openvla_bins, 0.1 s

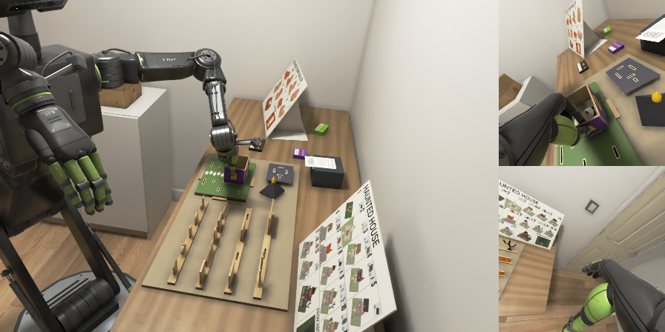R -278 34 638, -7 85 52, 83 34 -45, 96, tips 15 -12 123, 21 106 124, 4 106 125, -13 107 122, -28 104 102. L -57 16 1374, 1 83 56, -8 55 -83, 0, tips 15 -40 125, 16 -56 126, 7 -43 68, -10 -42 61, -21 -40 55. Base. Camera 806, 7 -85 -52

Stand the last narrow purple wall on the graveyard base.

128 128 128 128 128 128 255 128 128 128 128 128 128 128 128 128 128 128 128 128 128 128 128 128 128 128 128 128 2 128 130 128 128 126 128 128 128 128 128 128 128 128 128 128 128 128 128
